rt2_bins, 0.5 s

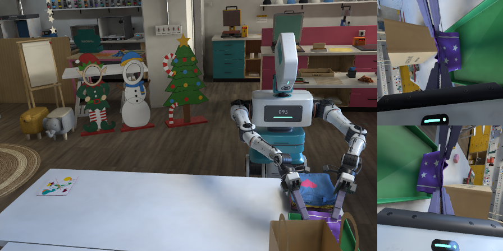R 823 14 889, 78 28 -57, 59 -3 80, 4. L 819 123 893, 74 -37 -56, -59 3 -80, 5. Base. Camera 2014 -257 1725, -93 -13 -35, -13 99 -4

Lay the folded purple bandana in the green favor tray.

0 109 129 104 130 153 128 254 109 128 105 128 153 128 247 128 128 128
